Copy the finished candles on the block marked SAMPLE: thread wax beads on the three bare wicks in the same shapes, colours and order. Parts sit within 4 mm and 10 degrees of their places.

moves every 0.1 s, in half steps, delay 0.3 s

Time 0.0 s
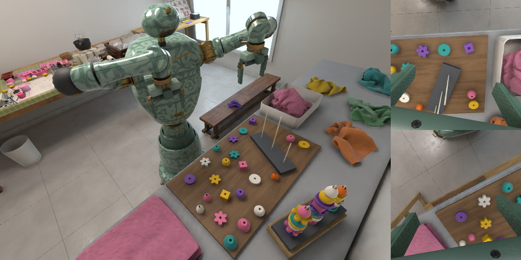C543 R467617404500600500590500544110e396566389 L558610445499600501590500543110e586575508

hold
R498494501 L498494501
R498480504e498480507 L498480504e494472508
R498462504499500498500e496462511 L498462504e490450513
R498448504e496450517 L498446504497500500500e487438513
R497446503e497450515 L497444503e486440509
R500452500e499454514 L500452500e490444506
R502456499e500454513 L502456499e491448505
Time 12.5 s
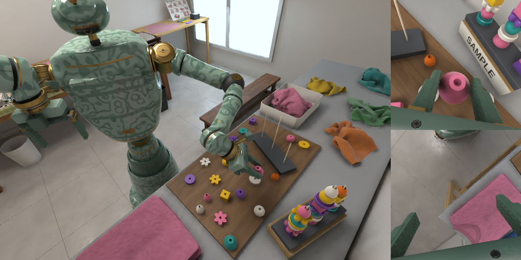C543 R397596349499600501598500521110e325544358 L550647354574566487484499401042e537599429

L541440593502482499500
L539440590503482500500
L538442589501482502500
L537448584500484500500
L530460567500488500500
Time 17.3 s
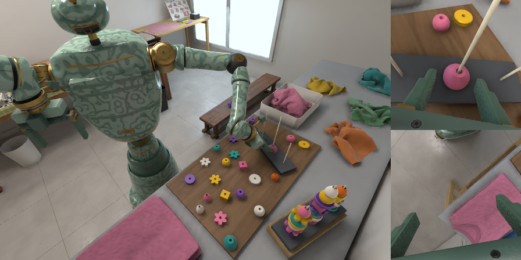C543 R397596349499600501598500521110e325543358 L571668398573567513518500402055e541590452

L475500594503460500500
L482502594501460502500
L489500593500460500500
L497500593501460502500
L506500591501460502500
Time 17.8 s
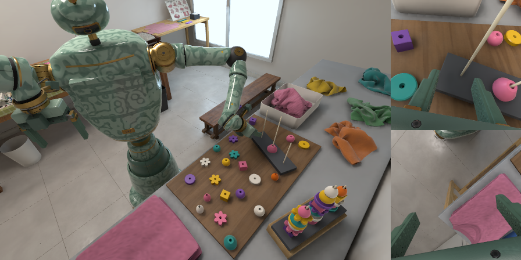C543 R397596349499600501598500521110e325543358 L563666421565567537550499413047e542585458

L517500582501462502500
L526502572500464500500
L530504551500470500500
L526504531500480500500
L514502514500490500500
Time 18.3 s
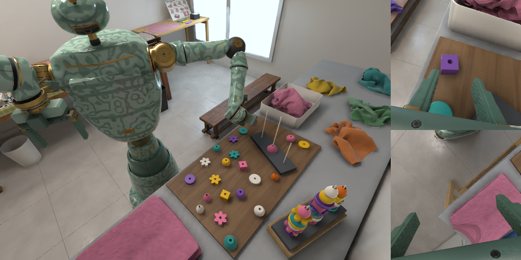C543 R397596349499600501598500521110e325543358 L565666444548567557577500436047e541578465

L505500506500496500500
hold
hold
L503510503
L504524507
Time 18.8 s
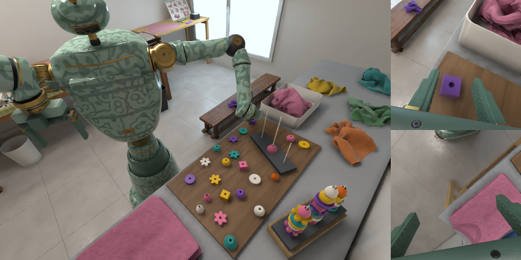C543 R397596349499600501598500521110e325543358 L569667450540567563585500447047e541577465

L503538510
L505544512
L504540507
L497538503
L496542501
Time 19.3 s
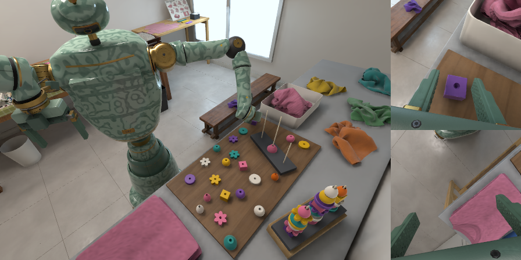C543 R397596349499600501598500521110e325543358 L570673452540567563585500447047e541581463

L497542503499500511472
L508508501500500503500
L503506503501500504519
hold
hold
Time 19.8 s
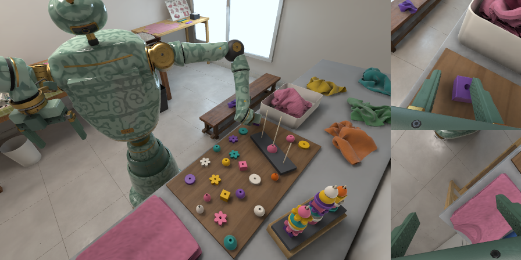C543 R395596349500600501598500521110e325544358 L571674451545564563584494446019e541582462

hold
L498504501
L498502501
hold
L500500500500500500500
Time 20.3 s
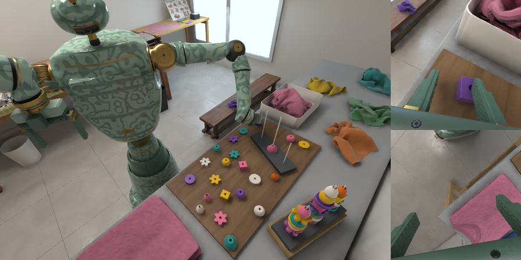C543 R396596349500600501598500521110e325543358 L572674452545564563584494446047e541582462

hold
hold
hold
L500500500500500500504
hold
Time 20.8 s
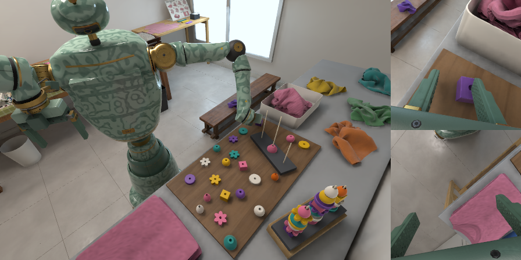C543 R397596349499600501598500521110e325543358 L572674452545564563584494446047e541582462

hold
L498484501500500503500
L498464501
L498448501500500503500
L500440503
L501448502
L501464502
L501480502
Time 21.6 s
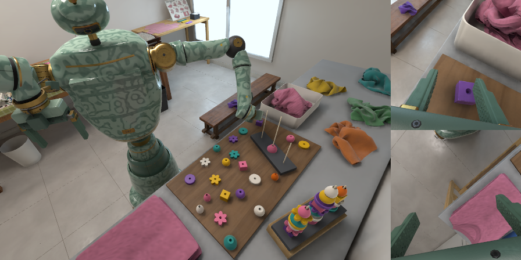C543 R397596349499600501598500521110e325543358 L572665452544565563584496446051e541575466

hold
hold
hold
hold
hold
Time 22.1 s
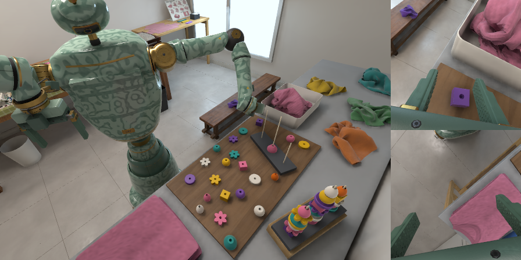C543 R397596349499600501598500521110e325543358 L572659452544565563584496446051e540572468

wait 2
L503502500500512500496
L507504499500524500500
L510504499500532500500
L510504499501536502500
L507504499501536502500
L507504499500536500500
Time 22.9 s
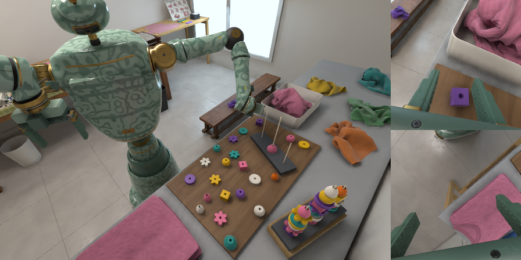C543 R397596349499600501598500521110e325543358 L574660452552564556575496434047e540570470

L507506499500536500500
L507504499501536502500
L506506498500536503500
L505506496500538503500e491484518
L505506496500538500500
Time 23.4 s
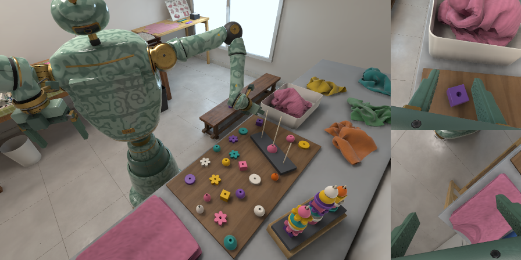C543 R397596349499600501598500521110e325543358 L576661451567565537550498413047e538565472

L503506497500536500500
L500506497501536502500
L502506496501536502500
L503506495501536502500
L502506496498536501500
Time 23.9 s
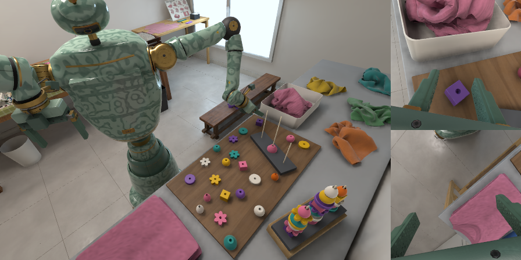C543 R397596349499600501598500521110e325543358 L577663450574566512518499402047e536561475

L500506494498538501500
L500508494501536502500
L500508494501536502500
L499508493501536502500
L498506494500536500500
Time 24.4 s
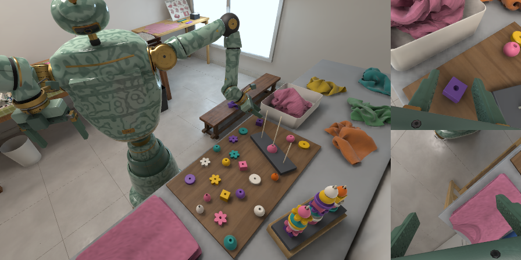C543 R397596349499600501598500521110e325543358 L577665449573567488484499401047e535559476

L499506496500534500500
L499504496500526500500
L497502497501518502500
L499502498500510503500
L500500500
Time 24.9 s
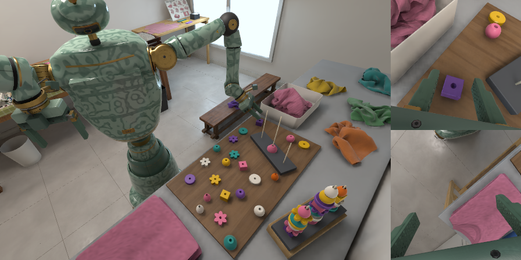C543 R397596349499600501598500521110e325543358 L577667448566567467455500411047e535558477

hold
hold
L506520498
L510540494500498500500
L508550494
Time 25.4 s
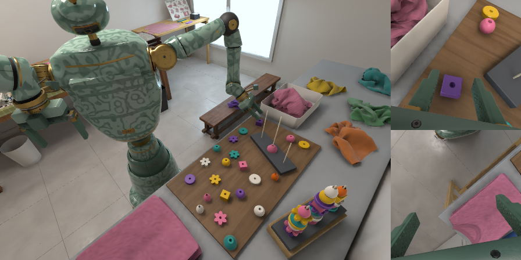C543 R397596349499600501598500521110e325543358 L577667447563568464451499413047e535558477

L505548496500498500500
L502532499
L498518501
hold
L500502500
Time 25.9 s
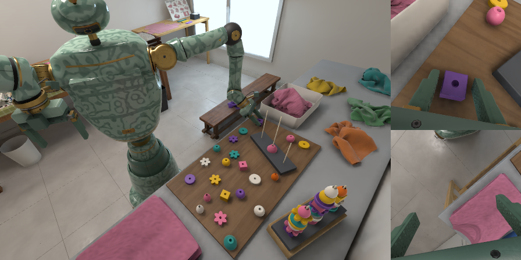C543 R397596349499600501598500521110e325543358 L579679446564568464452499412047e538569473

hold
L500500500500500500472
hold
hold
hold
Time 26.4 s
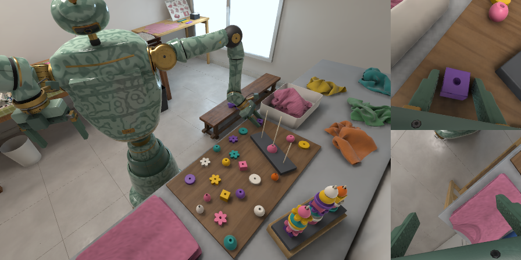C543 R397596349499600501598500521110e325543358 L579680446564568464452499412033e539570473

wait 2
L499466496500492500500
L495434488500482500500
L488420473500472500500
L481424459499466498500
L473426449502464499500e488468510
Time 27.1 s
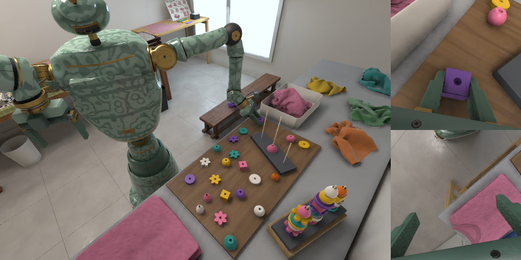C543 R397596349499600501598501521110e325543358 L579673445566568469458499409031e537564475

L468428446502462499500
L462426446500460500500
L459426445500462500500
L461424444500462500500
L464422444500462500500
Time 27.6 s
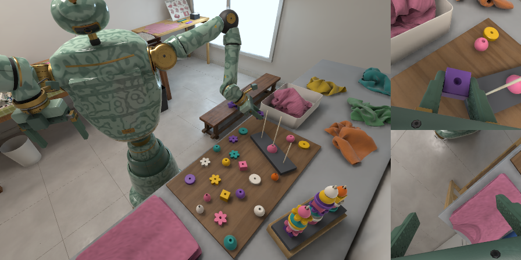C543 R397596349499600501598501521110e325543358 L571653432573568493491499400031e534555477

L474422444500464500500
L483426446500466500500
L498442457502474499500
L507462471502482499500
L508482485
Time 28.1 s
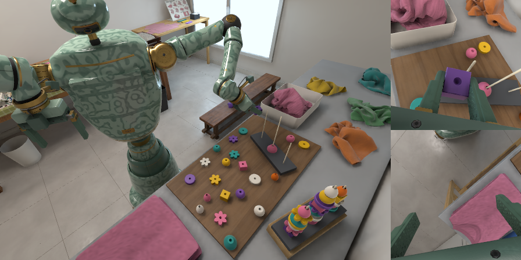C543 R397596349499600501598500521110e325543358 L563633417571569517523500403031e538562471

L503494495
hold
hold
L516500507
L533500511
